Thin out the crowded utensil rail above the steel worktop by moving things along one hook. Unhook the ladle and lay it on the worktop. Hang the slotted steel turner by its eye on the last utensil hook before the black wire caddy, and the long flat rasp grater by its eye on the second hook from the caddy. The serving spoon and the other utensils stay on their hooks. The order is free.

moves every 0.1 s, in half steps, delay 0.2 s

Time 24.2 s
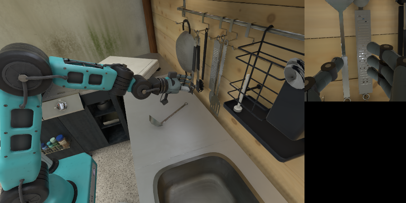C539 R527585376588529537461501592030t500477622i519522624m500522623r481522623

R556470501512508468500
R549480505510506472500
R534488504507504481500
hold
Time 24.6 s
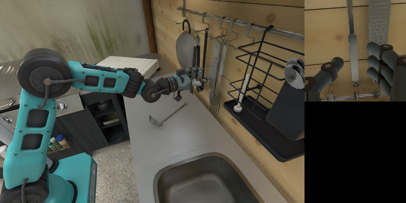C539 R539577376594505534466500594030t500477622i519522624m500522623r481522623

hold
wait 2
R509500503
R520500508
R535500513
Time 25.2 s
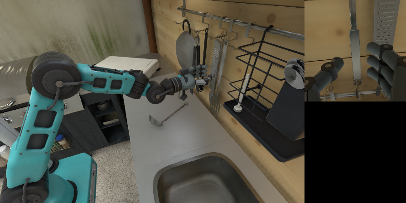C539 R542576377595498532468500595030t500477622i519522624m500522623r481522623

R544498516
R547500516
R542500515
R531500510
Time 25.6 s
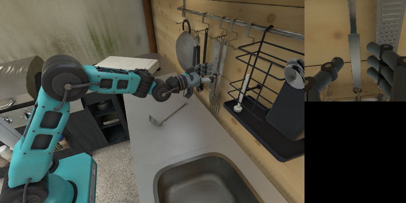C539 R549576379595498532468500595030t500477622i519522624m500522623r481522623

R522500507
R512498504
hold
hold
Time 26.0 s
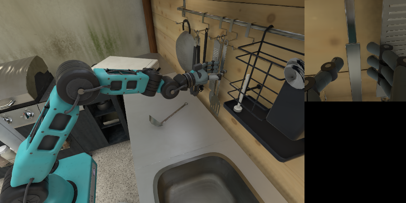C539 R556576382595498532468500595030t500477622i519522624m500522623r481522623

hold
R499500498t500501500i500498500m500499500r500499500
Rt500505499i500496499m500497499r500497499
R499500498t500501500i500498500m500498500r500498500
Rt500503499i500498499m500498499r500498499
Rt500500501i500501500m500499500r500499500
